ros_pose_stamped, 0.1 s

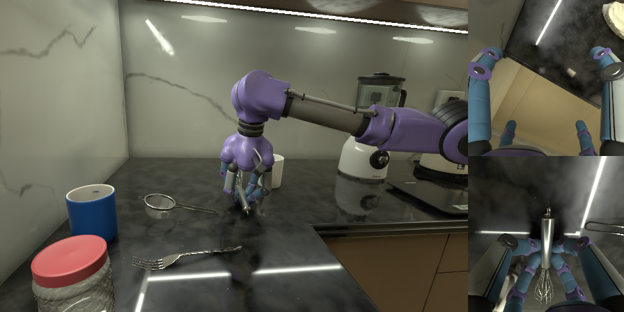R 664 -473 815, 5 -20 -98, 86 -49 14, 22, tips 0 -23 177, 21 4 177, 4 19 177, -19 -5 176. L 736 258 1012, 0 0 -100, 0 -100 0, 195, tips 0 110 179, 110 0 179, 0 -110 179, -110 0 179. Camera 654 102 1083, 7 -96 -27, -100 -8 5
right_pose: {position: {x: 0.6642, y: -0.4725, z: 0.8152}, orientation: {x: 0.863, y: 0.495, z: -0.028, w: 0.099}}
right_gripper: {position: 0.0224}
right_thumb: {thumb_x: 0.0000, thumb_y: -0.0225, thumb_z: 0.1771}
right_index: {index_x: 0.0208, index_y: 0.0042, index_z: 0.1767}
right_middle: {middle_x: 0.0041, middle_y: 0.0195, middle_z: 0.1765}
right_ring: {ring_x: -0.0186, ring_y: -0.0045, ring_z: 0.1760}
left_pose: {position: {x: 0.7364, y: 0.2582, z: 1.0122}, orientation: {x: -1.000, y: 0.000, z: 0.000, w: 0.000}}
left_gripper: {position: 0.1954}
left_thumb: {thumb_x: 0.0000, thumb_y: 0.1098, thumb_z: 0.1788}
left_index: {index_x: 0.1099, index_y: 0.0000, index_z: 0.1788}
left_middle: {middle_x: 0.0000, middle_y: -0.1099, middle_z: 0.1788}
left_ring: {ring_x: -0.1099, ring_y: 0.0000, ring_z: 0.1788}

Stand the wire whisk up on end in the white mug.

right_pose: {position: {x: 0.6650, y: -0.4745, z: 0.8324}, orientation: {x: 0.858, y: 0.502, z: -0.028, w: 0.103}}
right_gripper: {position: 0.0074}
right_thumb: {thumb_x: 0.0000, thumb_y: -0.0078, thumb_z: 0.1686}
right_index: {index_x: 0.0008, index_y: -0.0083, index_z: 0.1642}
right_middle: {middle_x: -0.0054, middle_y: -0.0005, middle_z: 0.1650}
right_ring: {ring_x: -0.0006, ring_y: 0.0070, ring_z: 0.1655}
left_pose: {position: {x: 0.7364, y: 0.2580, z: 1.0122}, orientation: {x: -1.000, y: 0.000, z: 0.000, w: 0.000}}
